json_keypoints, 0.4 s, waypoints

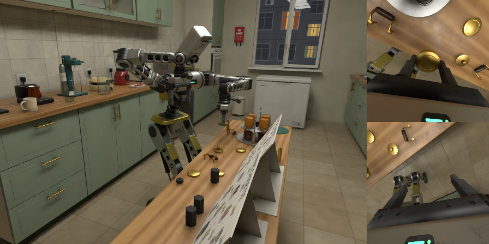R 335 -322 300, 0 0 -100, 0 -100 0, 110. L 378 9 126, 0 0 -100, 57 -82 0, 56. Base. Camera 1214 -1197 557, -67 69 -29, 71 70 1
{"right": {"points": [334.6, -322.1, 420.3, 334.6, -257.0, 300.4, 334.6, -387.0, 300.3]}, "left": {"points": [377.4, 9.2, 245.7, 399.4, -22.4, 125.7, 355.7, 40.4, 125.6]}, "base": [0.0, 0.0, 0.000]}

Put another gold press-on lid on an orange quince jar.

{"right": {"points": [334.7, -321.9, 420.4, 334.6, -257.0, 300.4, 334.6, -387.0, 300.5]}, "left": {"points": [423.0, 89.0, 312.7, 441.9, 61.6, 192.8, 403.9, 116.1, 192.7]}}
